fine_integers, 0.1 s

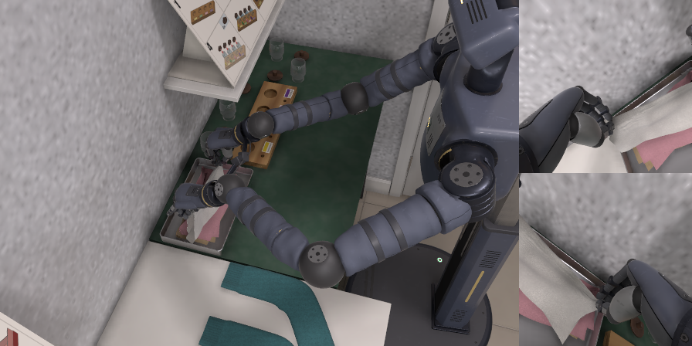R 696 -42 93, 19 -1 -98, 98 -5 19, 0, tips 15 33 123, 21 46 124, 4 44 125, -13 47 122, -28 49 109. L 714 166 143, 19 -4 -98, -96 19 -19, 0, tips 18 -41 122, 21 -57 123, 4 -47 126, -12 -47 121, -27 -89 109. Base. Camera 320 950 1372, 15 -60 -79, -98 -18 -5
69603,-4223,9297,21722,20629,2016,0,1514,3319,12335,2087,4588,12399,402,4440,12455,-1259,4700,12205,-2786,4896,10939,71356,16573,14301,-19185,23222,-2233,0,1766,-4117,12181,2094,-5715,12326,384,-4720,12587,-1211,-4739,12126,-2745,-8881,10931,0,0,0

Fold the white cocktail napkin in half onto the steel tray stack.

68410,-4066,10654,21714,20636,1997,21,1639,4059,12160,2047,4097,12235,414,4361,12412,-1259,4694,12205,-2771,4963,10938,70156,16693,14837,-19151,23196,-2379,0,1614,-4361,12093,2096,-5720,12321,403,-4363,12386,-1219,-4761,12137,-2702,-8965,10909,0,0,2
